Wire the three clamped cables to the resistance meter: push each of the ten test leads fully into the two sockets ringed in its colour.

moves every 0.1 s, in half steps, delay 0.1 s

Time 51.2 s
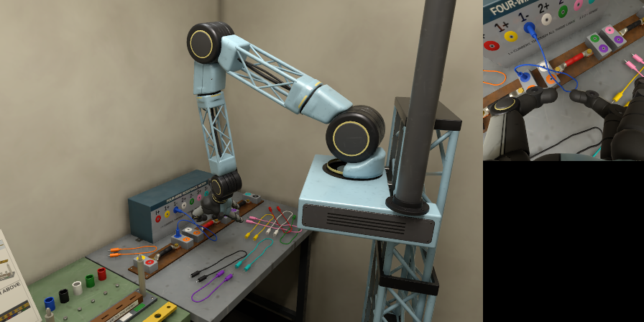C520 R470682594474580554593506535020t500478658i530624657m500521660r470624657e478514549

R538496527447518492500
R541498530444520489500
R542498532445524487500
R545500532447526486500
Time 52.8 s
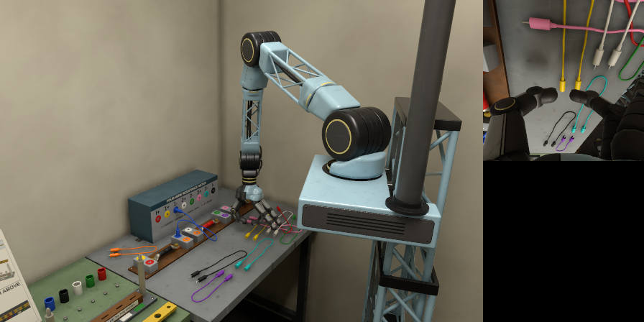C520 R510699615500599484591494459020t500478658i530624657m500521660r470625657e518520596

hold
hold
hold
R503518503500498500500
R505538506
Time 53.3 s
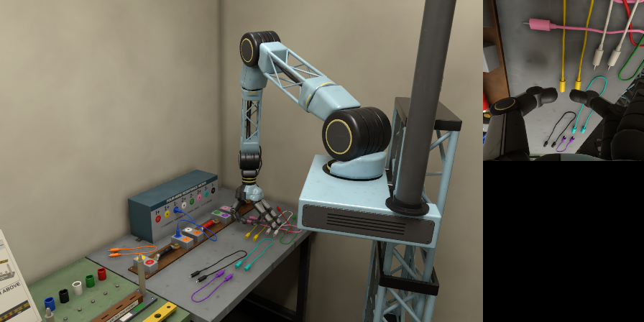C520 R510699616500599485591493459020t500478658i530624657m500521660r470625657e517520595

R507548505
R504544504500498500500
R503536500
R500528500e508526515
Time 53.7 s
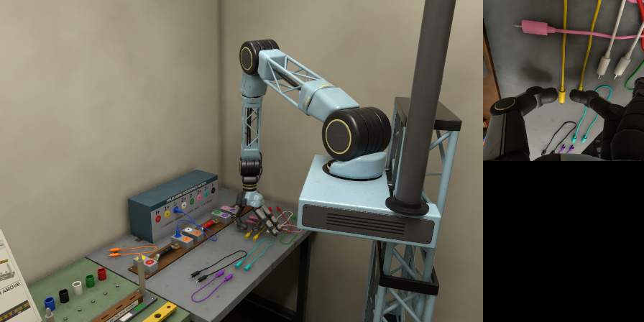C520 R511708617501599484591493460020t500478658i530624657m500521660r470625657e517528599

R500516500e509514510
Re504504504
R501500499
Rt500501500m500499500
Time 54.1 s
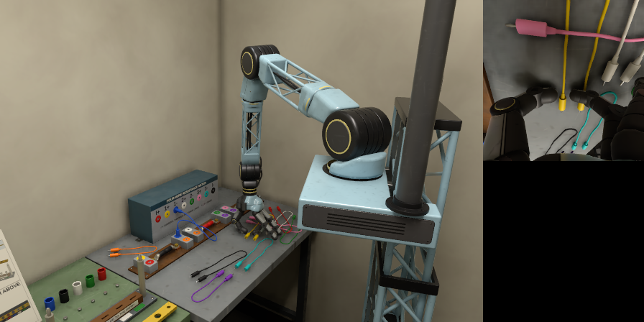C520 R511712617501599485592493460020t500478657i530624657m500521660r470625657e518532600

Rt500504500m500496500
hold
Rt500504500m500496500
Rt500503500m500496500
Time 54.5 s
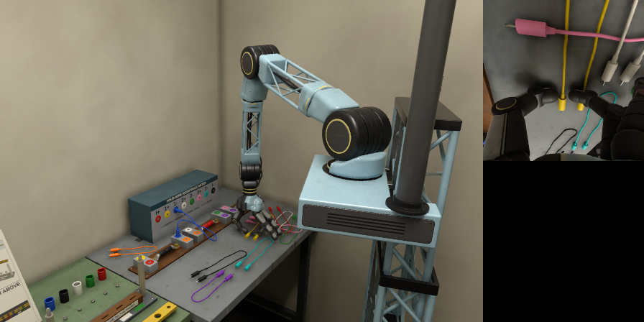C520 R511712617501599485592493460014t500480658i530624657m500518660r470625657e518532601

Rt500503500m500496500
Rt500503500m500496500
Rt500504500m500496500
Rt500504500m500496500
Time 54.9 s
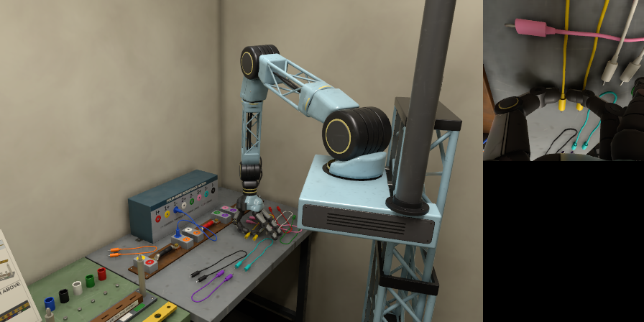C520 R511712617501599485592493460008t500483658i530624657m500514660r470625657e518532600

Rt500504500m500496500
Rt500504500m500496500
Rt500502498i500499501m500496497r500499501
R500498500t500503498i500497503m500495497r500497502
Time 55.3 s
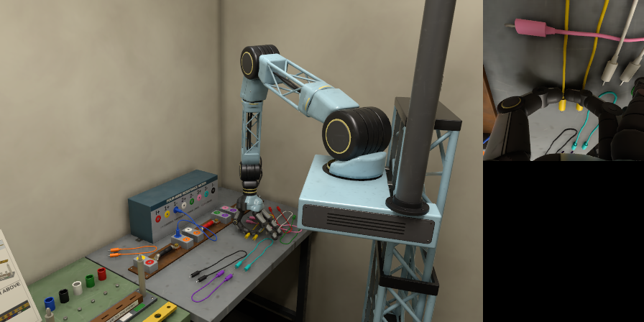C520 R511712617501599485592493460000t500487658i530624657m500510660r470625657e518532600

R500490500i500496504m500494497r500497503
R500478500i500495504r500497503
R500464500i500498502r500496503
R500458500t500504498i500499501m500494497r500498502
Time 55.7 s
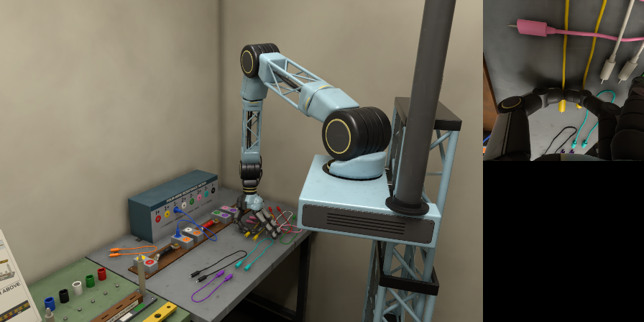C520 R511709617501599485592493460000t500487658i530621660m500509660r470622659e518530600

R500470500i500496503m500493497r500497502
Rt500505497i500497502m500493496r500495504
Ri500497502m500492495
Rt500506497i500495504m500491495r500494505
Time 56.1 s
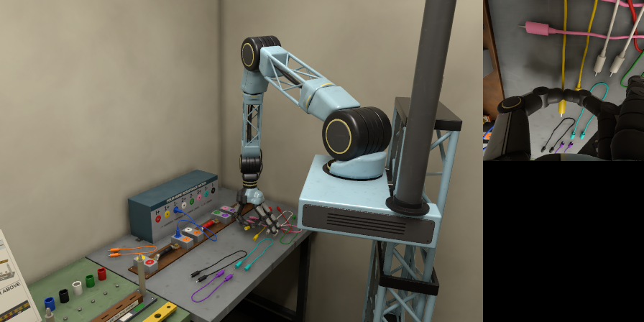C520 R511703617501599485592493460000t500487658i530618663m500509660r470618662e518524598

Ri500492505r500495503
Rt500507496i500493505m500490494r500497502
R499496499m500489493
R496474498503494503500t500508496i500494503m500488493r500496503
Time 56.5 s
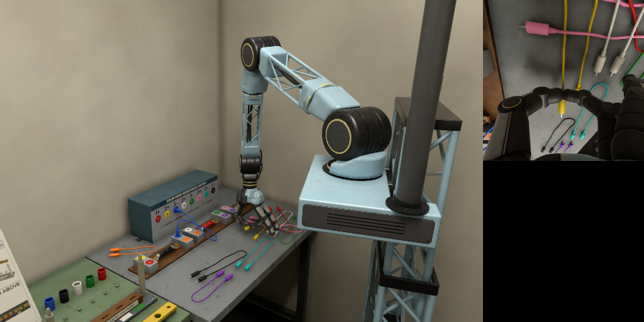C520 R511704617501599485592493460000t500488658i530610668m500509660r470611668e518524598

R492450497505482506500
R485442495511460512500t500509495i500495503m500486492
R478450490516442515500i500496502m500485491r500499501
R475458490519430515500t500509494m500484490r500501499
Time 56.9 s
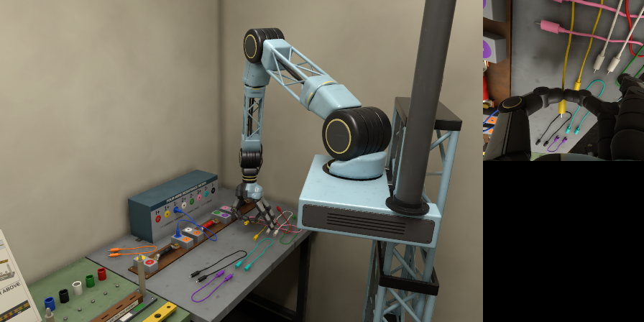C520 R509695616498599489597499474000t500488658i530604671m500509660r470607670e521516595

R474462492519428512500t500510494i500499500r500503498
R474466492518428508500i500502499m500483489r500504497
R475470490518426505500t500511493i500504498m500482489r500507495
R475472490520426504500i500504498m500482488r500507495
